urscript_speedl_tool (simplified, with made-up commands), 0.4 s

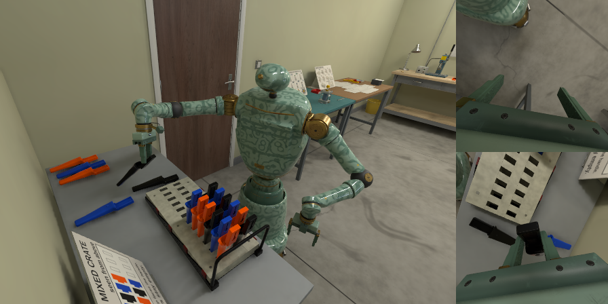R -322 537 848, 5 96 -28, -20 -27 -94, 35. L 403 888 761, 0 100 0, 86 0 -51, 110. Base. Camera 1515, 3 49 87, 100 -6 0

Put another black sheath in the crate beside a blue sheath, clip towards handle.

right: speedl(in_tool([0.220, 0.111, -0.007, 0.00, 0.36, 0.58]), a=5)
right: rq_move(197)
left: speedl(in_tool([0.000, 0.000, 0.000, 0.00, 0.00, 0.00]), a=5)
left: rq_move(0)
set_base([0.000, 0.000, 0.000])
